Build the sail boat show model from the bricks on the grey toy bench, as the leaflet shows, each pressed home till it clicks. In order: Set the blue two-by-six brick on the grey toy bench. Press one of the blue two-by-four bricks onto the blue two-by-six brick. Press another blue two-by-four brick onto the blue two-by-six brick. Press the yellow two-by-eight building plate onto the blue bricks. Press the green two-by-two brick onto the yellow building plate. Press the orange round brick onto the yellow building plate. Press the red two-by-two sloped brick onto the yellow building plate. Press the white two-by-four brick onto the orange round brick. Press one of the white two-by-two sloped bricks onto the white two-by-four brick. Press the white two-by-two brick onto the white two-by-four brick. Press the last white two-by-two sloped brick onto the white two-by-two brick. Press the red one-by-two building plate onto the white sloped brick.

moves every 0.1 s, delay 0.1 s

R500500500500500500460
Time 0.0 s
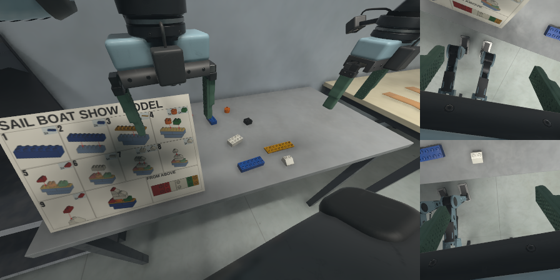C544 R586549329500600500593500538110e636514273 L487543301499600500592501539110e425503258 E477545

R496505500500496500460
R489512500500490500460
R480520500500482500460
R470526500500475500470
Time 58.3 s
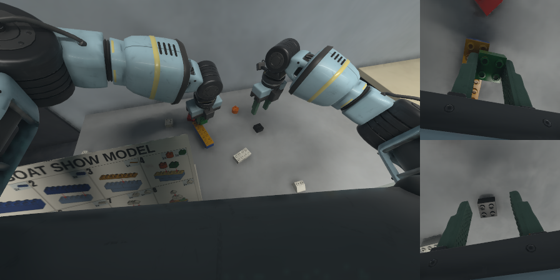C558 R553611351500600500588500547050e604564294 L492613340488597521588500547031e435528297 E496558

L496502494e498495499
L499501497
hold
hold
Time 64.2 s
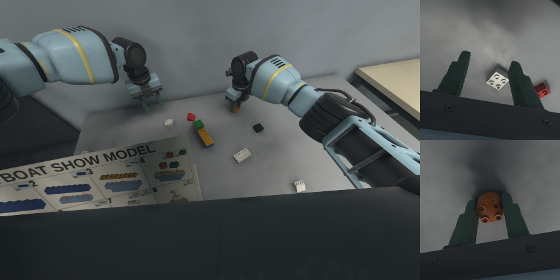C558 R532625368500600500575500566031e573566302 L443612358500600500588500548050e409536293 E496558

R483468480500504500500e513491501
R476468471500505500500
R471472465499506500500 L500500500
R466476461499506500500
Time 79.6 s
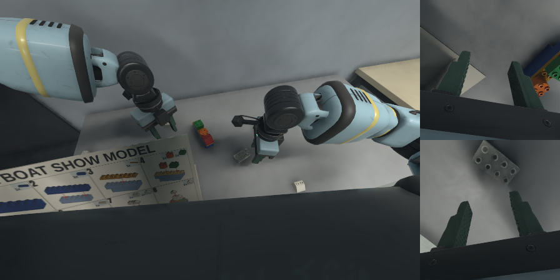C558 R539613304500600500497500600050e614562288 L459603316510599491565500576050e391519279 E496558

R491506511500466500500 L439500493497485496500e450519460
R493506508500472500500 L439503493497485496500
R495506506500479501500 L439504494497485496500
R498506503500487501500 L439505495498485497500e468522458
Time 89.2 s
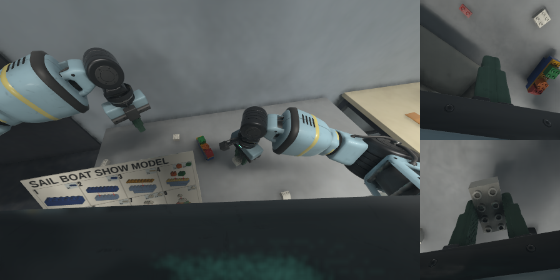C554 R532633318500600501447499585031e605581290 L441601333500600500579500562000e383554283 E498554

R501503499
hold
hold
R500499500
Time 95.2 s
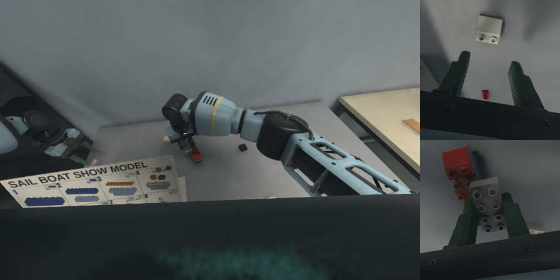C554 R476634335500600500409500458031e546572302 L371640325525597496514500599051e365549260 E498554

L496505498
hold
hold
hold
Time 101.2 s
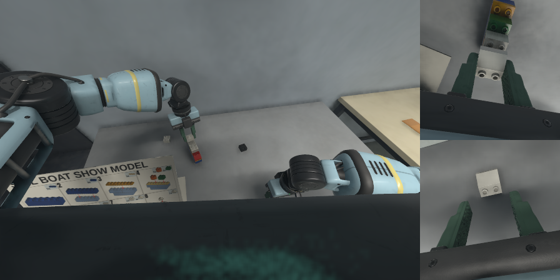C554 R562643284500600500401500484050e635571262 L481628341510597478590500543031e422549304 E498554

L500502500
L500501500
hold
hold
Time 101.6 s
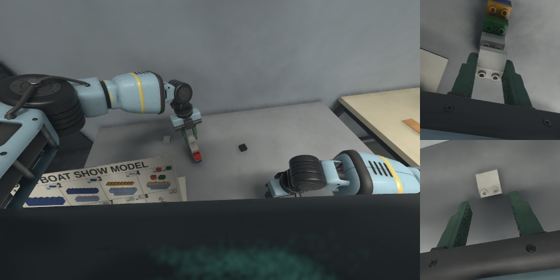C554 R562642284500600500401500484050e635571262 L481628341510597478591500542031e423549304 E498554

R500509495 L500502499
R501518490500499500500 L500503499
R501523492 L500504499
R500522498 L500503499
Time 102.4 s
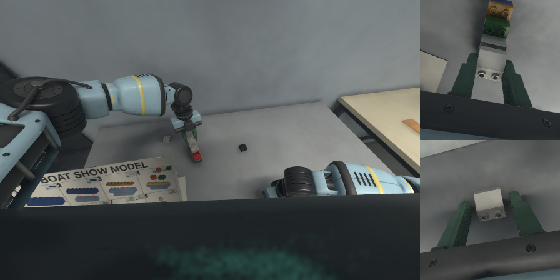C554 R562654281500600500401500483050e634576261 L481631340510597478591500542031e423551304 E498554

R500500500500500500460
R500500500500500500460
R500500500500500500460
R500500500500500500465
hold
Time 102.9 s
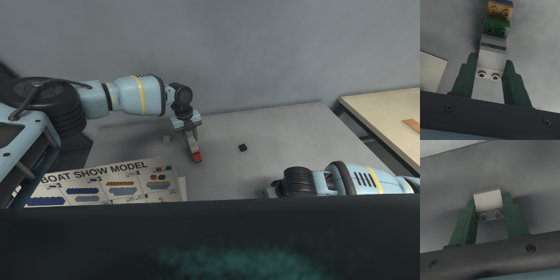C554 R562654281500600500401500483031e634576261 L481631340510597478591500542031e423551304 E498554

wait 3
L499500500
L499501500
L500503500
L500505500
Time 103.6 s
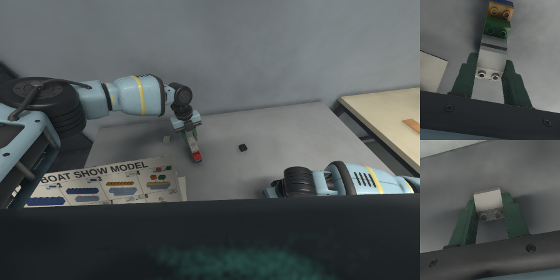C554 R562654281500600500401500483031e634576261 L481631340510597478591500542031e423551304 E498554

L500505500
L500506500
L500508500
L500509500
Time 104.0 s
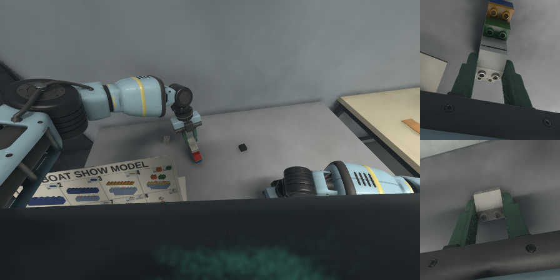C554 R562654281500600500401500483031e634576261 L481632341510597478591500542031e423552304 E498554

L500507500
hold
L500504500
L500502500
hold
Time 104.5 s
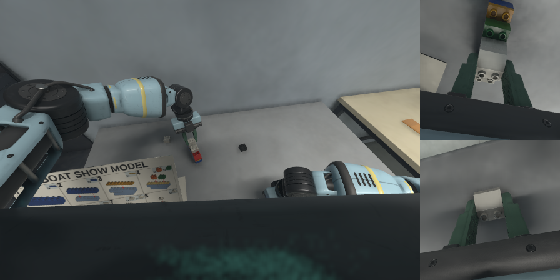C554 R562654281500600500401500483031e634576261 L481632340510597478591501542031e423552304 E498554

hold
hold
L500501500500500500519
L500499500
L500491500
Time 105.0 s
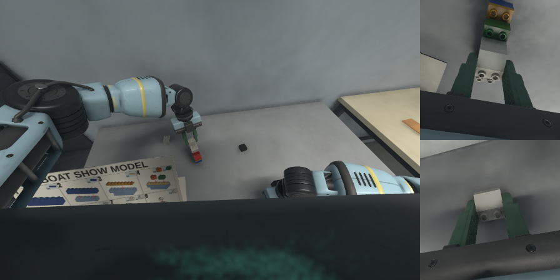C554 R562654281500600500401500483031e634576261 L481632340510597478591501542046e423552304 E498554

L497483501500501500500e497487500
L486482505500504500500e493487500
L473486511500508500500e488493498
L461497516501511500500e485500497
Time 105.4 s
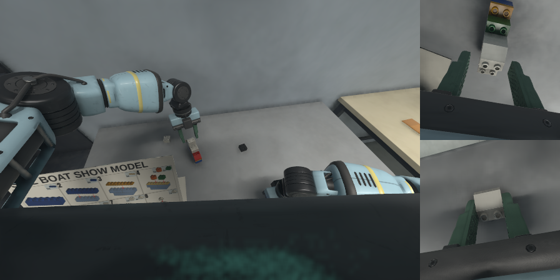C554 R562653281500600500401500483031e634576261 L477626342509597478592501538050e419547303 E498554

L455507519503513501500e485503496
L453517520507514502500e483506495
L456520521511514502500e481505493
L463523519512512502500
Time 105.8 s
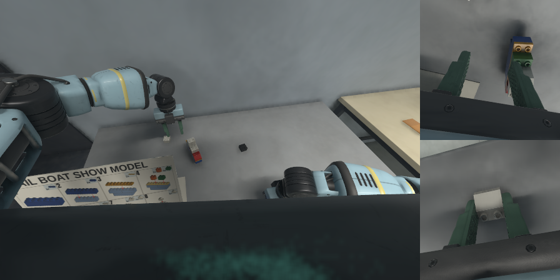C554 R562653281500600500401500483031e634576261 L458630350503599484598500519050e412549301 E498554

L470525515511510502500
L480523509508508501500
L489517506506506501500
L495511503504503501500
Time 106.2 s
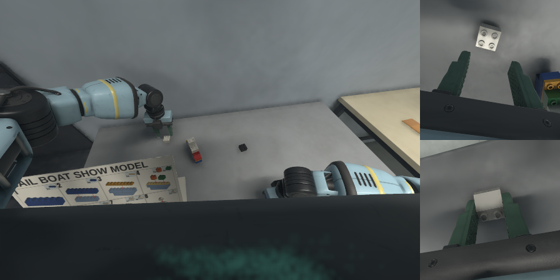C554 R562653281500600500401500483031e634576261 L446639356500600498600500505050e407553299 E498554

L499507501
hold
hold
hold
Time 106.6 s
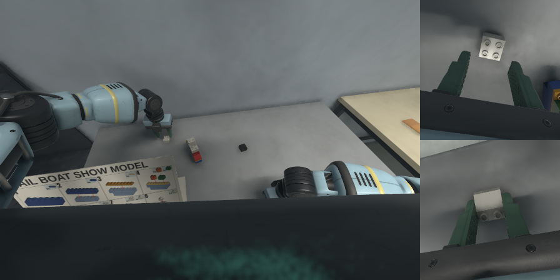C554 R562653281500600500401500483031e634576261 L446642357500600500600500503050e407554299 E498554

L500510504
L500520507
L501525505
L501522502
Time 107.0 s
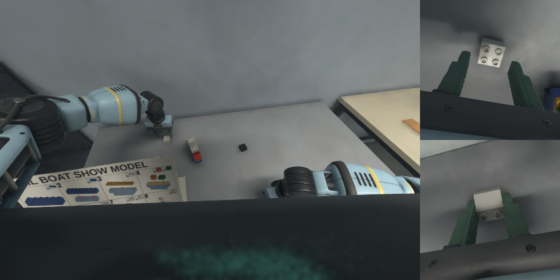C554 R562653281500600500401500483031e634576261 L446648358500600500600500503050e411560300 E498554

L500515500
L499508500e503502501
hold
hold
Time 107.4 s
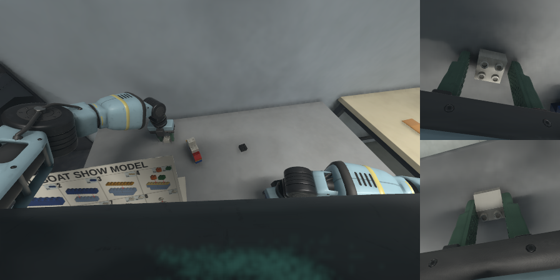C554 R562653281500600500401500483031e634576261 L446653359500600500600500503050e413562300 E498554

hold
L500500500500500500460
L500500500500500500460
L500500500500500500460
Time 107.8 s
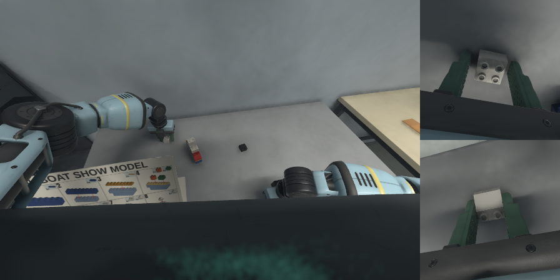C554 R562653281500600500401500483031e634576261 L446653359500600500600500503034e413562300 E498554

L500500500500500500467
hold
hold
L501490500500499500500
L502478499500498500500
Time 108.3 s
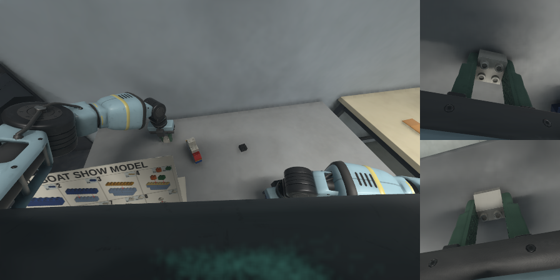C554 R562653281500600500401500483031e634576261 L446652358500600500600500504031e412561300 E498554

L509467495500495499500
L518461490500491499500
L529457485499489500500e499469502
L537458480499488500500e505469503
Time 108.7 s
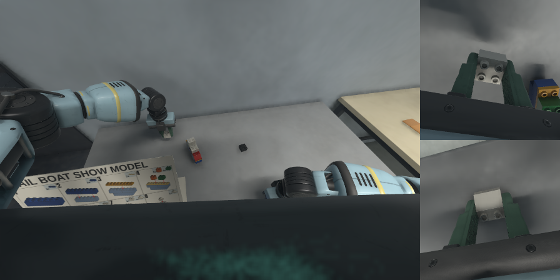C554 R562653281500600500401500483031e634576261 L454635355500600501599500515031e409549300 E498554

L543464477499487500500e510473504
L546470475499487500500
L544479476499488500500
L539487479500490500500
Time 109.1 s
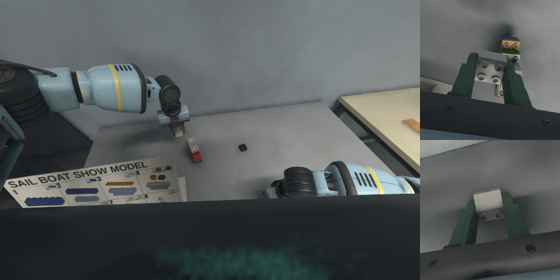C554 R562653281500600500401500483031e634576261 L472622344500600500594500534031e415540302 E498554

L529499484500492500500
L519506490500495499500
L510508495
L503506499
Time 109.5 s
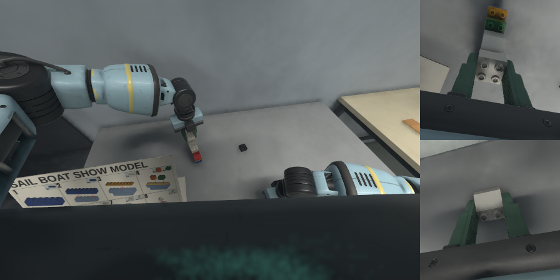C554 R562653281500600500401500483031e634576261 L482623339500600500591500542031e419540303 E498554

hold
L500501500
hold
hold
L503501493500499501500e503496500
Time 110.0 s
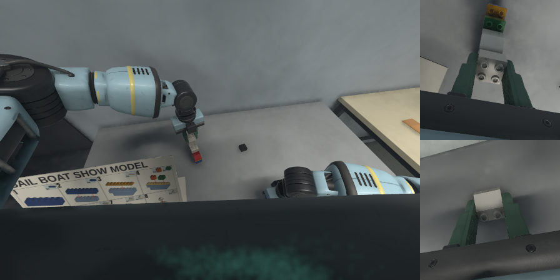C554 R562653281500600500401500483031e634576261 L482624339500600500591500541031e420541303 E498554

L506502487e504495501
L507504487
L504508490499500500500
L502509496
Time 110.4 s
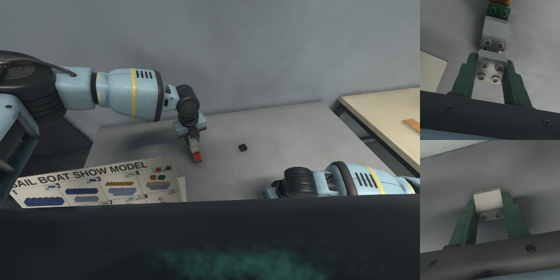C554 R562653280500600500401500483031e634576261 L484625334499600500591500542031e421540303 E498554

L501511498
L500511500
L499509502
L499506502
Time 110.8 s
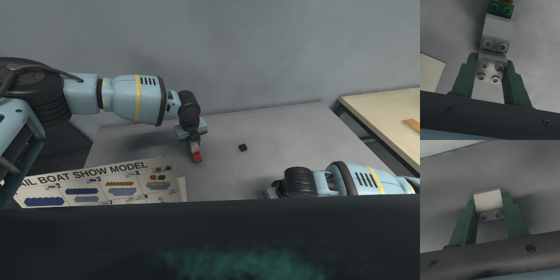C554 R562653281500600500401500483031e634576261 L484630334499600500591501542031e422543304 E498554

L500503501
hold
L500500500
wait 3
L499500500
L499502500
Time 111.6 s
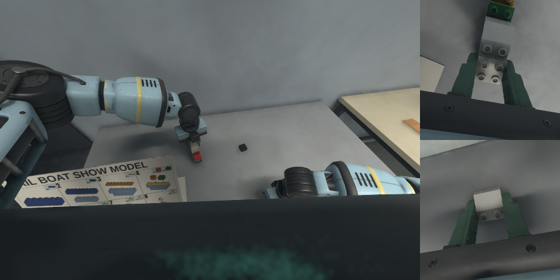C554 R562653281500600500401500483031e634576261 L484631334499600500591501542031e422544304 E498554

L500504500
L500506500
L500506500
L500508500
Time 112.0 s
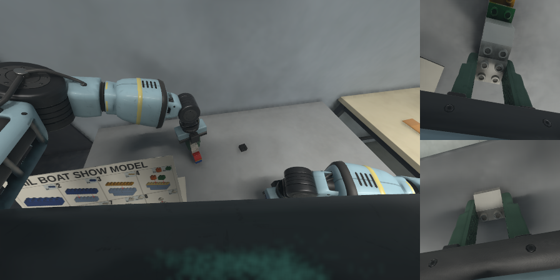C554 R562653281500600500401500483031e634576261 L484632334500600500591500542031e422544304 E498554

L500509500
hold
L500506500
L500504500
L500502500
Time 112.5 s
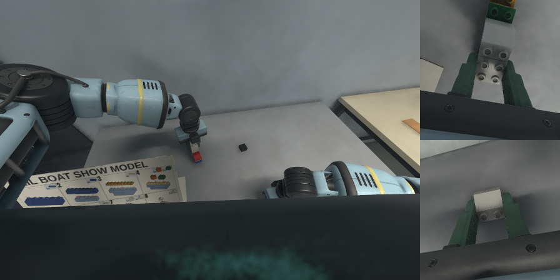C554 R562653281500600500401500483031e634576261 L484633334499600500591501542031e422545304 E498554

L500501500
hold
hold
Le504493500
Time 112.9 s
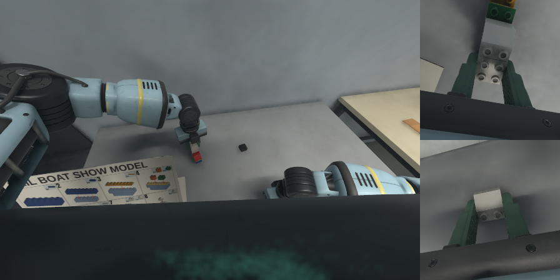C554 R562653281500600500401500483031e634576261 L484632334499600500591501542031e422545304 E498554

Le508486501
Le511483501
Le511483501
hold
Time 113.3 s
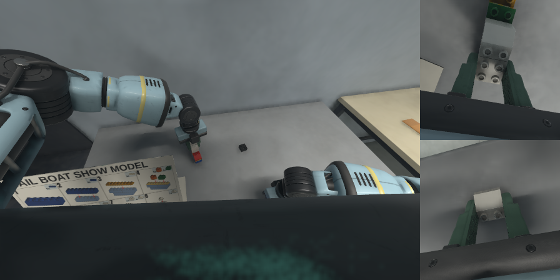C554 R562653281500600500401500483031e634576261 L484633334500600500591500542031e426538304 E498554

hold
hold
L500500500
hold
hold
hold
L500500500500500500519
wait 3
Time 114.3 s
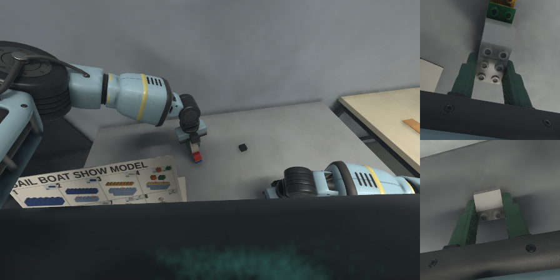C554 R562653281500600500401500483031e634576261 L484633334500600500591500542031e426537304 E498554

hold
hold
hold
R499492500500501500500 L500493500
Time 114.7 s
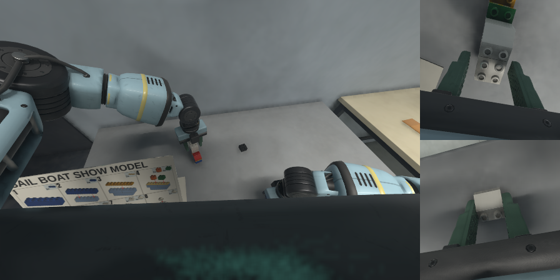C554 R562653281500600500401500483031e634576261 L484633334500600500591500542050e426537304 E498554

R498482501500503500500 L499482500
R491472507500514500500 L487477498500502500500
R482466513500528500500 L469479495500504500500
R472464521500539499500 L453486493500506500500e459484486
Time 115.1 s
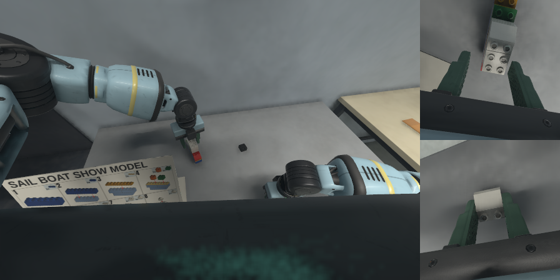C554 R558642284499600500400499506031e632574265 L477624333500600500592500540050e418532302 E498554

R465466528500544499500 L444493491500507500500e451491481
R461470532500546500500 L441500490499507500500e445505477
R459473533500547500500 L440504490499507500500e447512474
R457477534500547500500 L440510490500508500500e450517471
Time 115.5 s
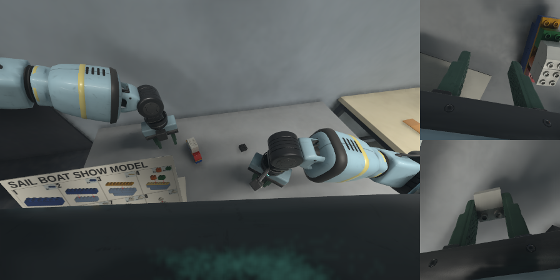C554 R542628297500600500427500569031e618579281 L452623329500600500596500529050e395532292 E498554

R456479535500547500500e454499536 L440512491500508501500e455515469
R455483535500548500500e454492534 L441517490500507501500e459521467
R454485536501547500500e454485531 L444520491500507500500
R454488536501547500500e453488526 L450524491500507500500
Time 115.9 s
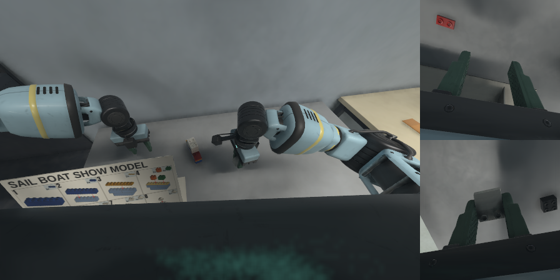C554 R522620313500600499491501600031e597576296 L426630325500600500598500518050e377540278 E498554

R454490537501547500500e450494519 L458525493500506500500e480519477
R454495537500547500500e448499514 L469524495500505500500e486521483
R454498538501547500500 L480520497500503500500
R458504534501544500500 L490515498500502501500
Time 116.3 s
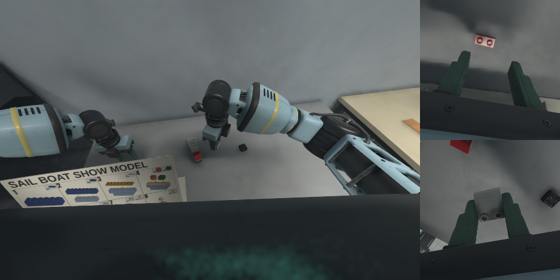C554 R504617327501600499551501586031e580574302 L413639323501600500599499510050e371546271 E498554

R464507530501539501500 L497508499
R473512523501530500500 L500504500
R482514515501521500500
R491512508501511500500
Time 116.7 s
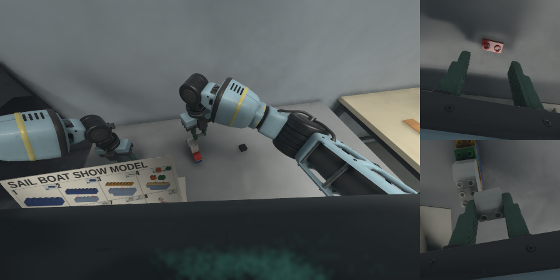C554 R490621339501600499588500548031e559574304 L411643322500600500600500509050e371548270 E498554

R498509503501504501500
hold
R501502500
hold
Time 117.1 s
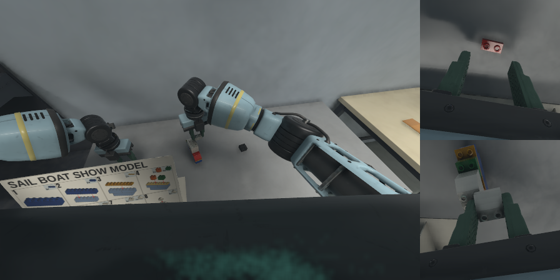C554 R488624340499600500591501542031e556575303 L411642322500600500600500509050e371548271 E498554

hold
hold
Le501496501
Le503490504
Le505486507
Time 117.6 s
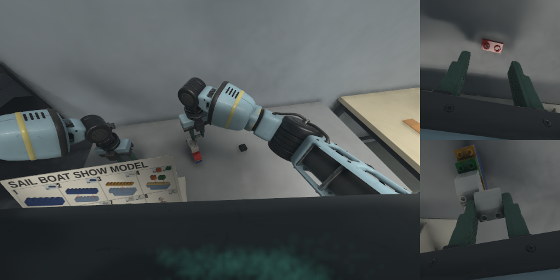C554 R488624341500600500591500542031e556575303 L411643323500600500600500509050e372546272 E498554

Le506485508
Le507485508
hold
Le502495502
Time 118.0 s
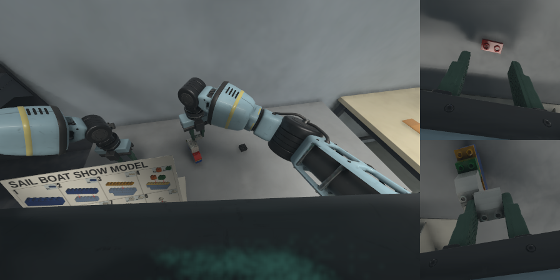C554 R488624341500600500591500542031e556576303 L411643323500600500600500509050e374541275 E498554

hold
hold
hold
hold
R496502493 L500510504e501509502
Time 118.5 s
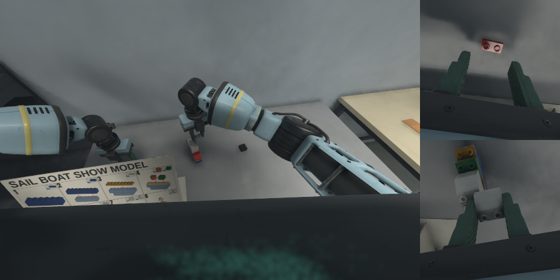C554 R488624341500600500591501542031e556576303 L411643323500600500600500509050e374540275 E498554

R492503486500500499500 L500519507e503518505
R491504485 L500523504e502521503
R492502487 L500521502e501520501
R495502491 L500515500e500515499
